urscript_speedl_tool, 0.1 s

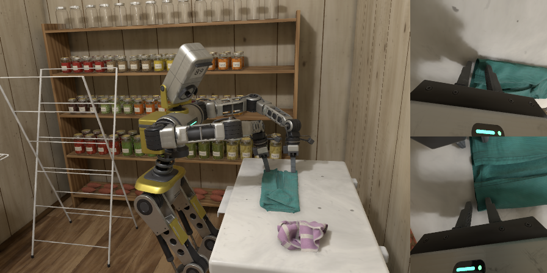R 270 664 1572, 23 97 -9, -11 -7 -99, 31. L 387 666 1545, -1 97 -23, -21 -22 -95, 31. Base. Camera 1535, -1 30 95, 100 4 0

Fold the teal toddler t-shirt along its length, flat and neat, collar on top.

speedl(in_tool([0.000, 0.008, 0.008, 0.00, 0.00, 0.00]), a=5) # right
rq_move(193) # right
speedl(in_tool([0.001, 0.004, 0.009, 0.00, 0.00, 0.00]), a=5) # left
rq_move(193) # left
set_base([0.000, 0.000, 0.00])
